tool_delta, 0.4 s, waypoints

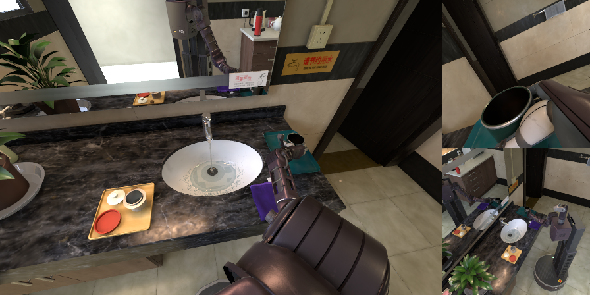R 330 566 566, 15 42 89, 99 0 -16, 66, tips 12 1 106, 17 80 105, 3 80 105, -11 79 102, -23 79 90. Base. Head -44 46. Camera 638, 0 72 69, 100 0 0

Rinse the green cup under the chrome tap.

R526435465514499490484t502529498i500482500m500490499r500492501l500498501 B500500500 E500500
